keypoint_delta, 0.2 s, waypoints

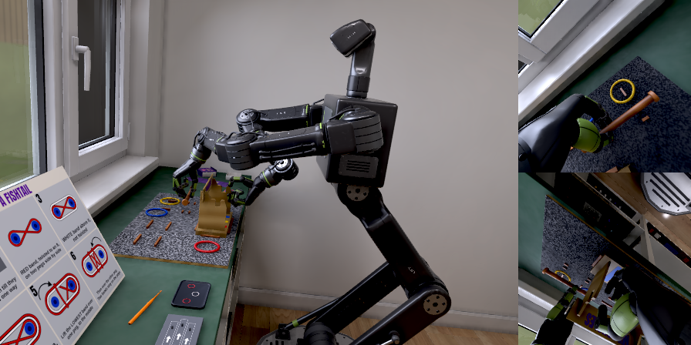R -72 398 1311, -100 0 9, 0 100 -1, 11, tips 17 28 106, 18 66 108, 6 43 74, -10 40 66, -21 39 60. L -210 446 1369, 20 98 -1, 98 -20 -3, 9, tips 15 -35 124, 23 -60 125, 7 -59 125, -9 -40 59, -21 -40 54. Base. Camera 515, 2 24 97, 99 -10 0

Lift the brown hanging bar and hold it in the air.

R500500500500496500500505500t500499500i500500500m500501500r500500499l500500500 L500496500491502501509499501t501488496i499506498m500507497r499499498l500500499 B500500500
